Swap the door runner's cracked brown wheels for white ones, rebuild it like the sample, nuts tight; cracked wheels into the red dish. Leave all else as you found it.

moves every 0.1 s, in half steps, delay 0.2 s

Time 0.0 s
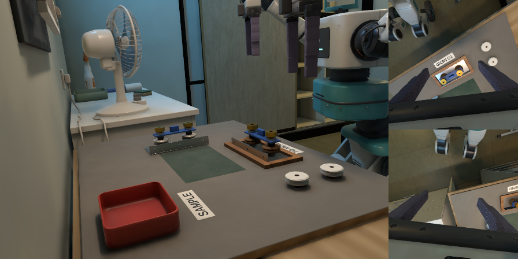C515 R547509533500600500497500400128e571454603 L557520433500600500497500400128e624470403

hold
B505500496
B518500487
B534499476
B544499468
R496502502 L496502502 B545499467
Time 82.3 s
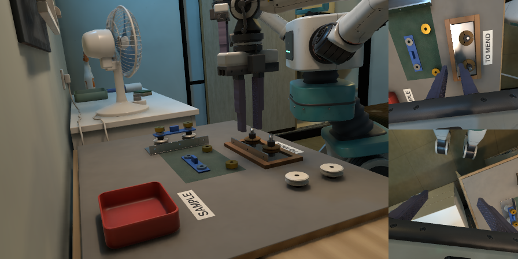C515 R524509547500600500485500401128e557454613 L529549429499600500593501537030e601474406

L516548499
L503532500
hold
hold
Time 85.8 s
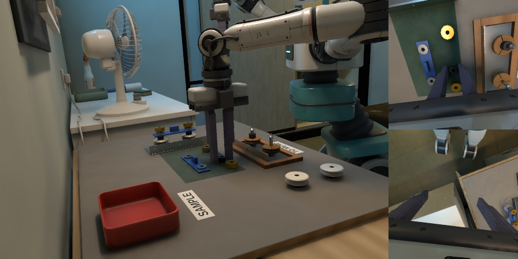C515 R524509547500600500485500401128e557454613 L509566428500600500593500537030e579493402

L500486500
L500464500
L505444504500516500500
L510430510500542500500
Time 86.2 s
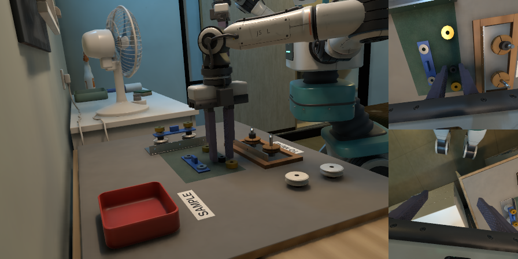C515 R524509547500600500485500401128e557454613 L509564428500600500593500537030e579493402

L517438517500568500500
L523460522498592499500
L525480523500606497500
L527490525501610498500e510506497
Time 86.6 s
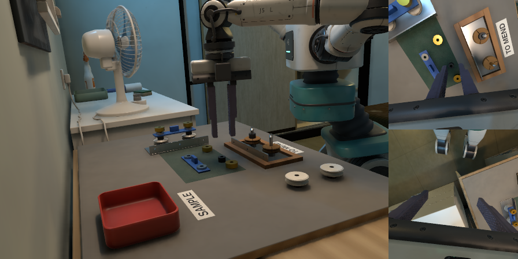C515 R524509547500600500485500401128e557454613 L511550431499600500600501499030e581489402

L527496525500608500500e516492499
L527498525500608500500e513494499
L527502525501610498500
L527502525500610500500
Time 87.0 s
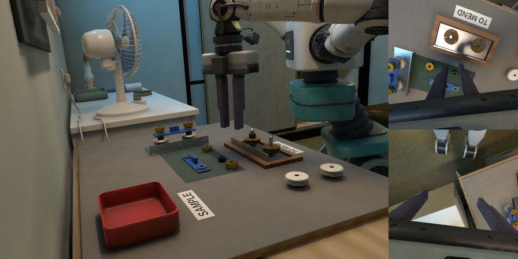C515 R524509547500600500485500401128e557454613 L517548436499600500566500425030e583489402

L527500525500610500500
L527500525498608499500
L525502526498608499500
L525502526500610500500
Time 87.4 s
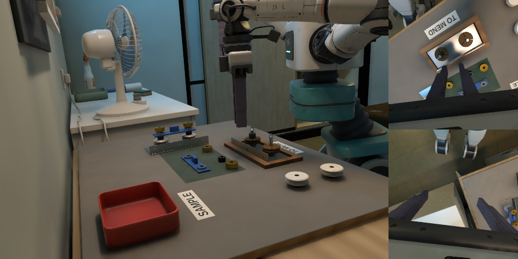C515 R524509547500600500485500401128e557454613 L523548442500600500489500401030e586490401

L527512525501606498500
L525528523501602498500
L517542517500576500500
L507548508500536500500
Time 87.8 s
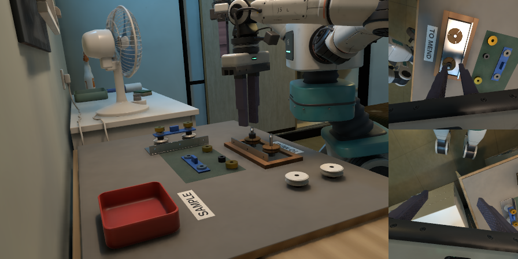C515 R524509547500600500485500401128e557454613 L529551447500600500420500440030e587490401

L503536502500510500500
L500516500
hold
hold
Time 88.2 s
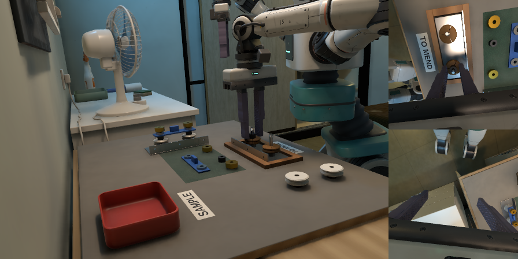C515 R524509547500600500485500401128e557454613 L531559449500600500407500463030e588490401

L500500500500500500470
hold
hold
hold
hold
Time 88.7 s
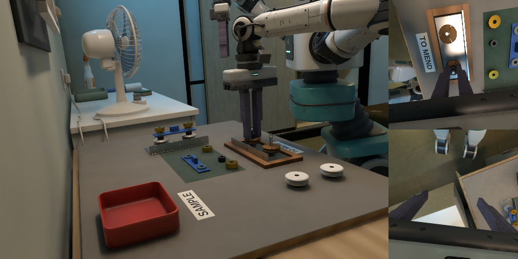C515 R524509547500600500485500401128e557454613 L531559449500600500407500463017e588490401

L500486500
L500464500
L500448500
L498444499
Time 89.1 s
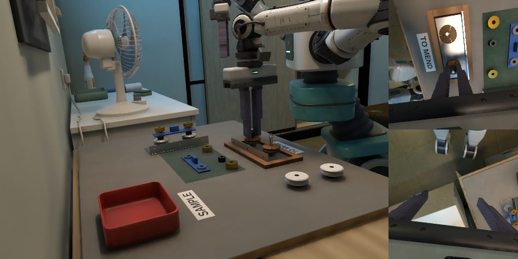C515 R524509547500600500485500401128e557454613 L531557449500600500407500463017e588490401

L486456492
L467476484
L446494473
L426506463500500500500e422606512
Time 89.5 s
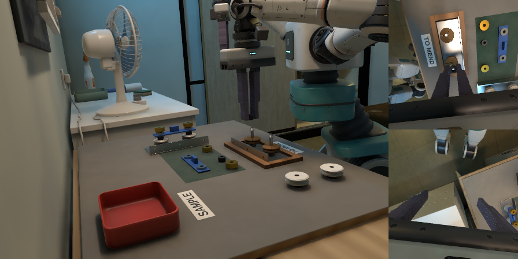C515 R524509547500600500485500401128e557454613 L528546448500600500407500463017e586493401

L418524460e438566517
L421536462e457528515
L438554469e480510507
L461574482
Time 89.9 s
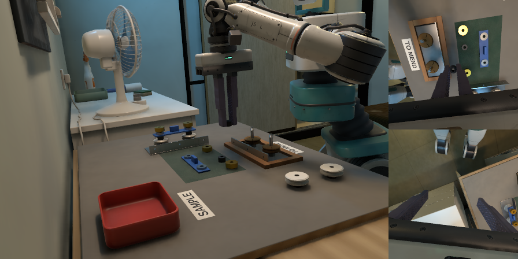C515 R524509547500600500485500401128e557454613 L513549440501600501407501463017e572511403

L482572491
L494556495
L500534497
hold
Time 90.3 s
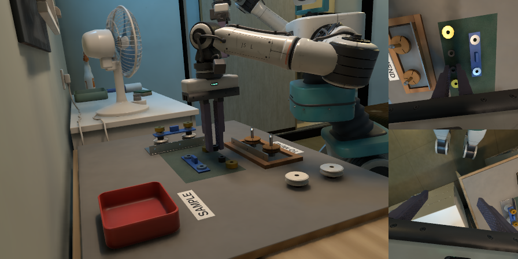C515 R524509547500600500485500401128e557455613 L505563437501600500407501463017e570513404

L500502500
hold
L500500500500500500537
hold
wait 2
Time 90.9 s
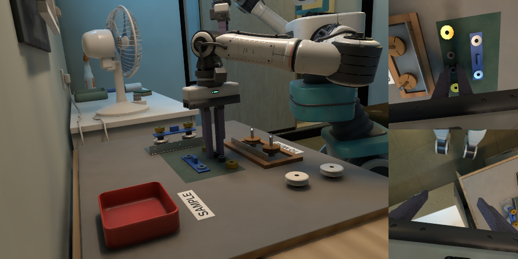C515 R524509547500600500485500401128e557455613 L505566436500600500407500463017e571512403

hold
hold
hold
L500486500
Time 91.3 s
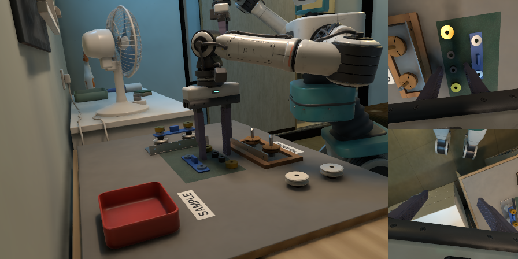C515 R524509547500600500485500401128e557455613 L505566437500600500407500463054e571512403

L500466500
L506446499500492500500
L515432496500478500500
L535436493500452500500
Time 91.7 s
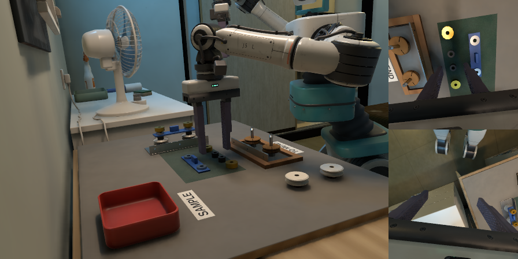C515 R524509547500600500485500401128e557455613 L505561436500600500407500462054e571512403

L558454488500422500500
L573476484501404498500
L576490484501396498500
L576500484501394498500
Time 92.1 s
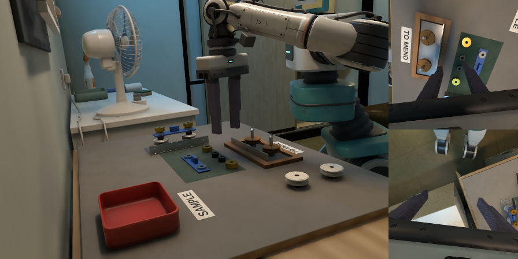C515 R524509547500600500485500401128e557455613 L515549434499600500433499426054e576506401

L579504484501394498500
L571522485503404500500e589440521
L555550489502422501500
L535562493500450500500
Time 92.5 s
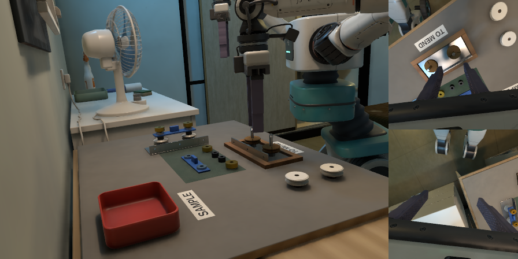C515 R524509547500600500485500401128e557455613 L532549431500600499506499400054e599484402

L515556496500478497500
L504536498
L500514500
L500502500
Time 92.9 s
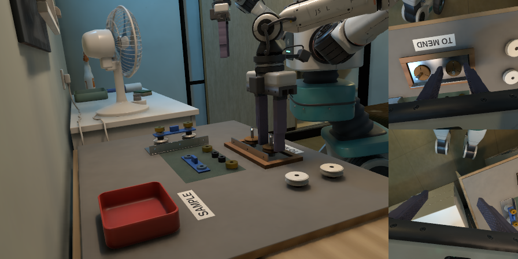C515 R524509547500600500485500401128e557454613 L538562429500600500537500407054e608479405

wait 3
L500500500500500500460
L500500500500500500460
L500500500500500500460
hold
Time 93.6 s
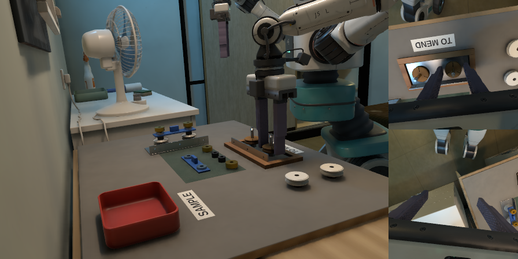C515 R524509547500600500485500401128e557454613 L538562429500600500537500407054e607479405

L500500500500500500460
hold
L500494500
L500474500
L500454500
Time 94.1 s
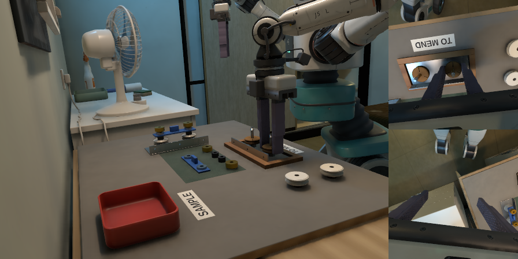C515 R524509547500600500485500401128e557454613 L538562429500600500537500407041e607479405

L500440500
L495436496
L485452484500500503500
L469472468499500504500
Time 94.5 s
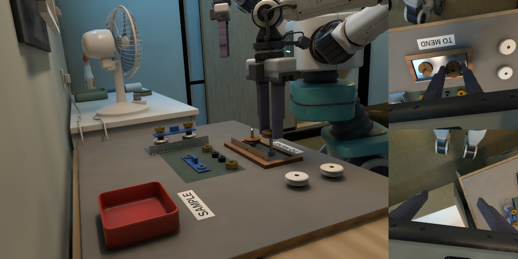C515 R524509547500600500485500401128e557454613 L538551429500600500537500407041e609478405

L449488448498500506500
L435498433497500508500
L427502424496500509500
L423502419493500510500
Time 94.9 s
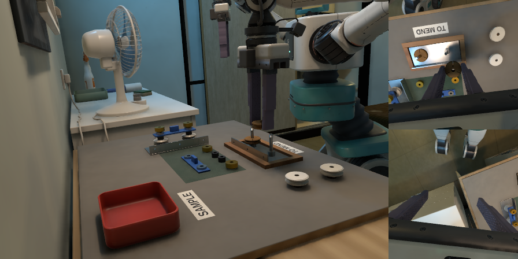C515 R524509547500600500485500401128e557454613 L530546420497600500537501407041e606479404

L421502418493500510500
L420502419493500512500
L420502419493502512500
L420500416493502512500
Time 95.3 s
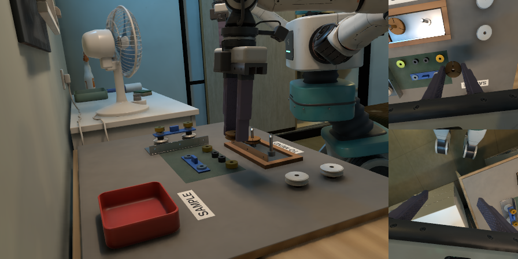C515 R524509547500600500485500401128e557454613 L513546403490599497537501407041e595486402

L420500416495500511500
L421502415495498511500
L423506416493498510500
L424504422493500510500
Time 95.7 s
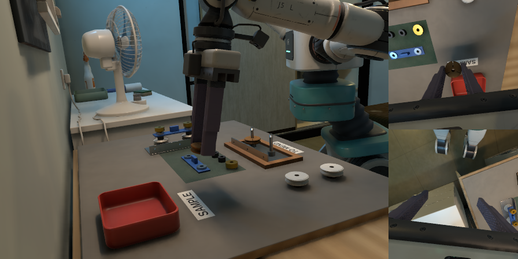C515 R524509547500600500485500401128e557454613 L496546385482598495536502407041e581501401

L431502432491500508500
L444508444491500508500
L463520463
L481528479
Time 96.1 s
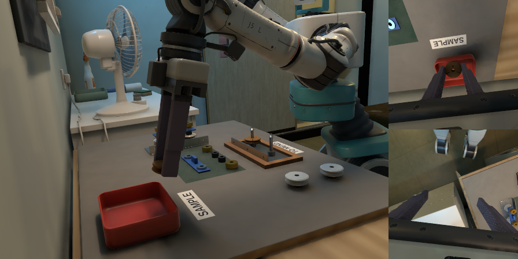C515 R524509547500600500485500401128e557454613 L480548370476597493536502407041e558513409

L491520489
hold
hold
L500498500
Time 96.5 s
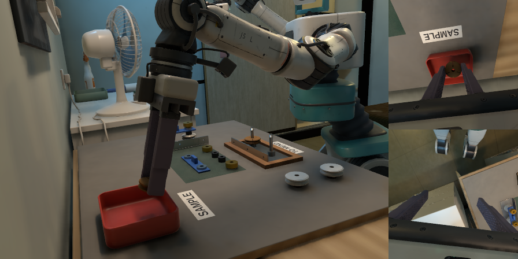C515 R524509547500600500485500401128e557454613 L477553366475596491536500407041e553512412

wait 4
L500522503
L499546504
L499552502
L500544500
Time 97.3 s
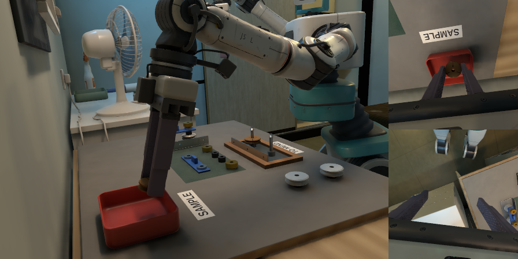C515 R524509547500600500485500401128e557454613 L477554366475596490536500407041e554513412

L500524500
hold
hold
L500500500500498500513
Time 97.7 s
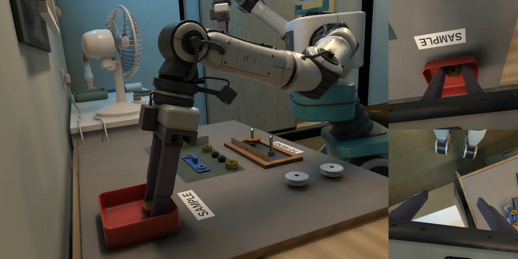C515 R524509547500600500485500401128e557454613 L477564366474596490536500407041e556517411

hold
hold
hold
hold
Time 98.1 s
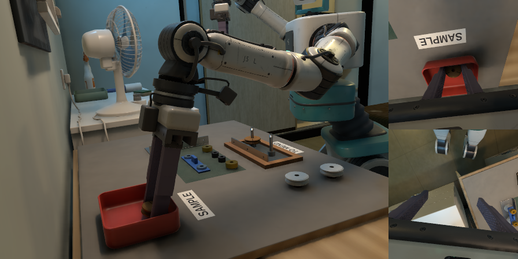C515 R524509547500600500485500401128e557454613 L477564366475596490537500407047e556517411

hold
L500496500
L500478500
L502460501
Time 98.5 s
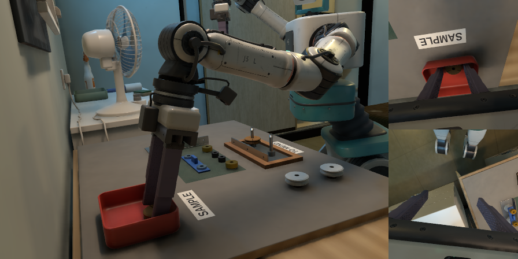C515 R524509547500600500485500401128e557454613 L477563366475596490537500407054e556517411

L508442503
L516436505
L539450511501500496500e531484481
L560470519502500494500e561492468
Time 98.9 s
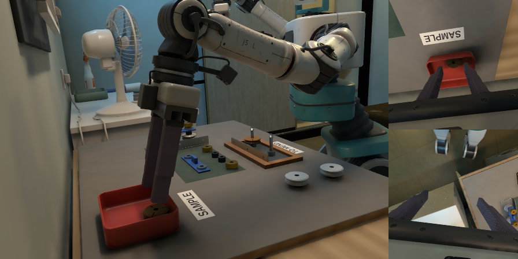C515 R524509547500600500485500401128e557454613 L478553367474596490537500407054e555514411

L580486526503500492500e602474456
L592496533504502491500
L599500538507502490500e628398470
L599500540507500490500e616392491
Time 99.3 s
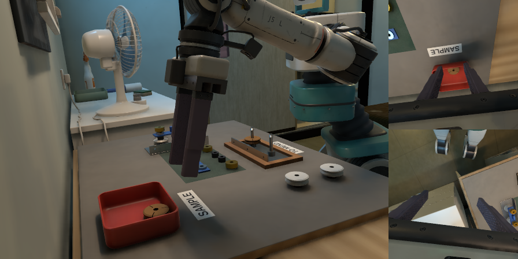C515 R524509547500600500485500401128e557454613 L492548371479597490537499407054e568510404

L603502538507498490500e602412506
L603502536507500490500e592436513
L603502536507500490500
L602502537507500490500
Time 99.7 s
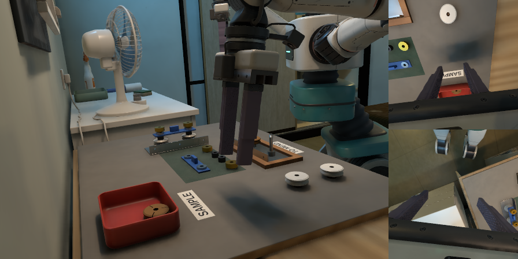C515 R524509547500600500485500401128e557454613 L514548379486599493536499407054e594489401

L600502536505500489500
L598500535505500489500
L598500535506500492500
L597502534506500492500
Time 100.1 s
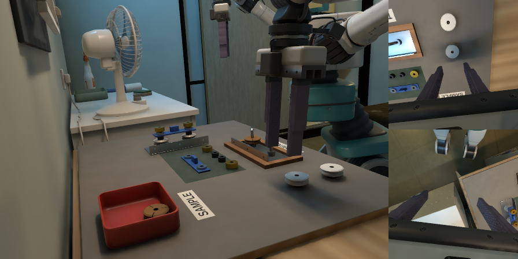C515 R524509547500600500485500401128e557454613 L536548387493600496536499407054e612479405

L583510529504500491500
L565520523503500492500
L539530514504500495500
L518536506
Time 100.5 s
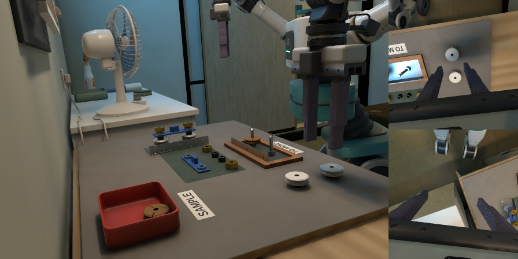C515 R524509547500600500485500401128e557454613 L556549393498600499536500407054e628475413

L506526502
hold
hold
hold
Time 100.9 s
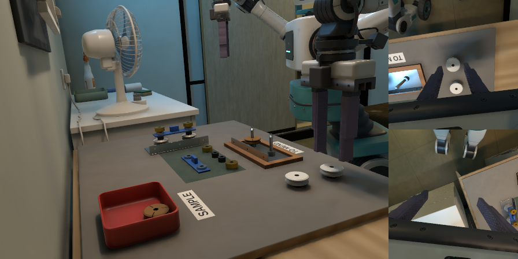C515 R524509547500600500485500401128e557454613 L560555395500600500536501407054e631476415

L500518500
L500536500
L500540500
L500536500
L500522500
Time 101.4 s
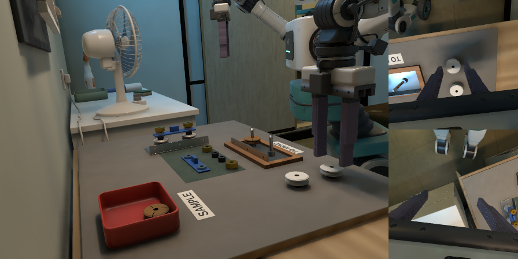C515 R524509547500600500485500401128e557454613 L560559395500600500536501407054e631476414

L500506500498500499500
hold
hold
L500500500500500500460
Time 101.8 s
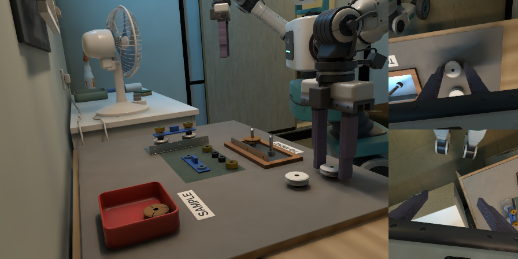C515 R524509547500600500485500401128e557454613 L560564395500600500536500407054e630477413

L500500500500500500460
L500500500500500500460
hold
L500500500500500500460
hold
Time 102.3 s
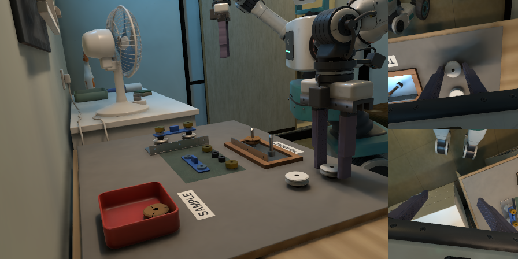C515 R524509547500600500485500401128e557454613 L560564395500600500536500407041e630477413

L500496500
L500478500
L499458502
L492440511
L482434524
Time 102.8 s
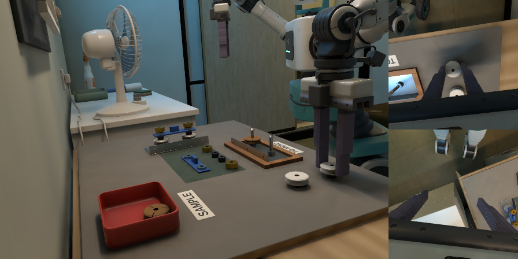C515 R524509547500600500485500401128e557454613 L559562395500600500536500407041e630477413

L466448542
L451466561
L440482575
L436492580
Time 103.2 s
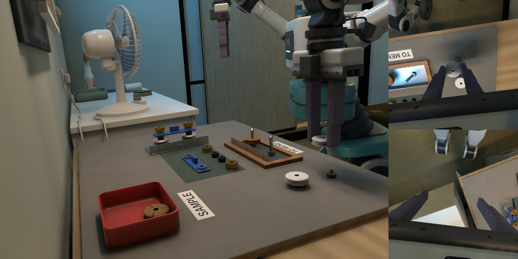C515 R524509547500600500485500401128e557454613 L555549400500600499536499407041e629474414

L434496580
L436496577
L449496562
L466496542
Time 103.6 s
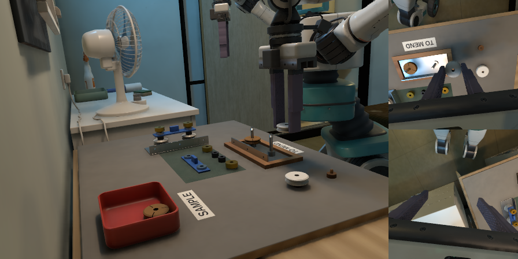C515 R524509547500600500485500401128e557454613 L542546417501600499536499407042e616473409

L482498521
hold
L500500500502500501500
hold
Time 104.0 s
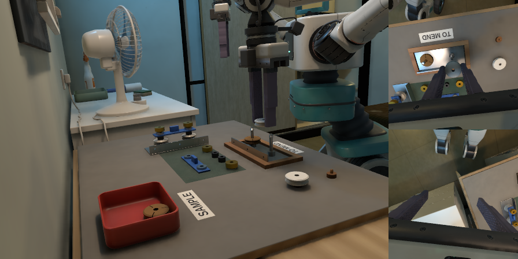C515 R524509547500600500485500401128e557454613 L534546427500600500536499407041e605476405

hold
L514510505
L526520509
L523522509
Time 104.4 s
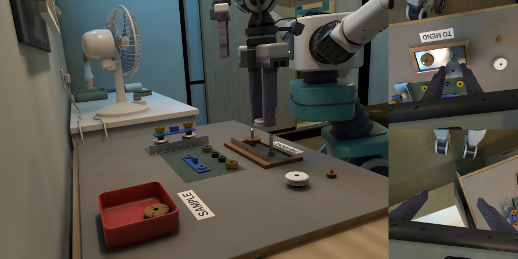C515 R524509547500600500485500401128e557454613 L534546427500600500536500407041e606476406

L514522505
L506522502
L502518501
L500510500
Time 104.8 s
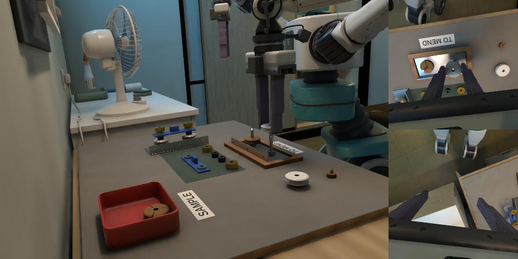C515 R524509547500600500485500401128e557454613 L538550429500600500536500407041e610475407

L500504500
hold
hold
L500510500
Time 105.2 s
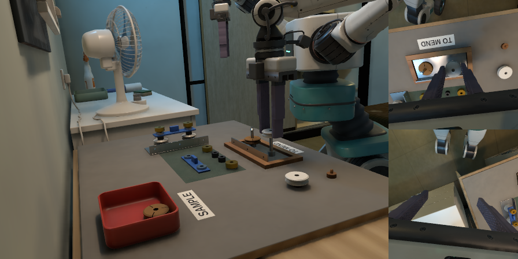C515 R524509547500600500485500401128e557454613 L538553429500600500536500407041e609475407

L500522500
L500530500
L500532500
L500528500
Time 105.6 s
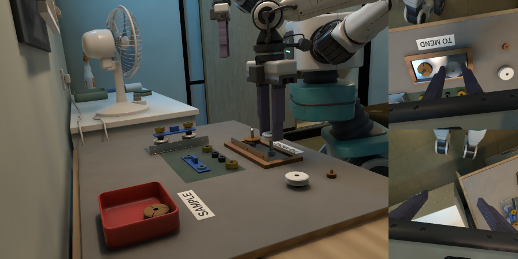C515 R524509547500600500485500401128e557454613 L538555429500600500536500407041e609475406

L500524500
L500514500
hold
hold
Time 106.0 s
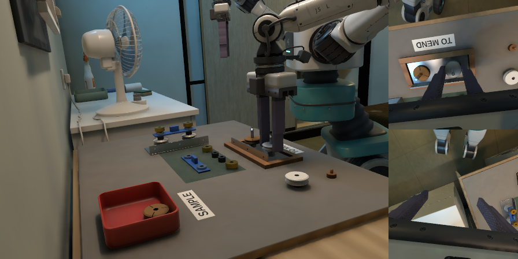C515 R524509547500600500485500401128e557454613 L538562429500600500536500407041e607476406

L500500500500500500513
hold
hold
hold
hold
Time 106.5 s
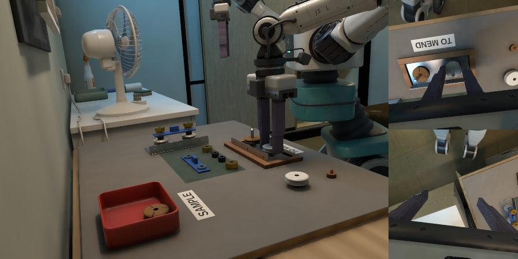C515 R524509547500600500485500401128e557454613 L538562429500600500536500407047e607476406

hold
L500488500
L500466500e507504500
L495448511
L488440531
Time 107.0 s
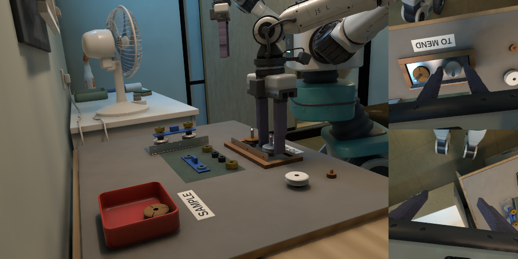C515 R524509547500600500485500401128e557454613 L538561429500600500536500407054e608476406

L479452552
L472478569
L472512572
L476546559
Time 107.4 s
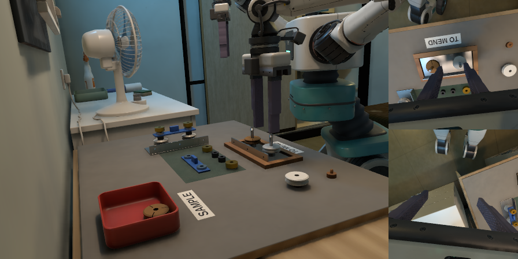C515 R524509547500600500485500401128e557454613 L536550436500600500536500407054e604478405

L483560540
L491556518
L499540504
hold
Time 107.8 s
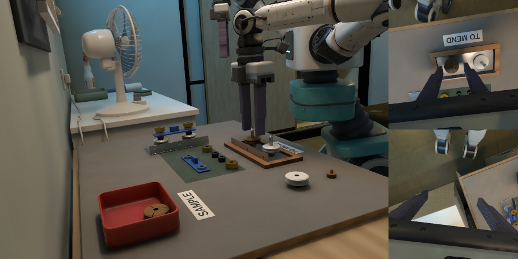C515 R524509547500600500485500401128e557454613 L531557448500600500536500407054e589487401

L500502500
hold
hold
L500500500500500500460
